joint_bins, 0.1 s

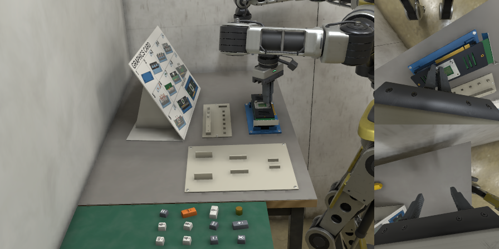R joints 93 32 -97 67 -86 86 -83, 560 -215 121, 0 0 -100, -88 -48 0, 67. L joints 95 24 -109 115 -93 73 -103, 346 51 65, 0 0 -100, 24 97 0, 7. Torso joints 437. Base. Camera -186 1391 722, 48 -75 -46, -86 -51 -7

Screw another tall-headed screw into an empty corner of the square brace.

128 128 128 128 128 128 128 154 128 128 128 128 128 128 86 0 128 128 128 128
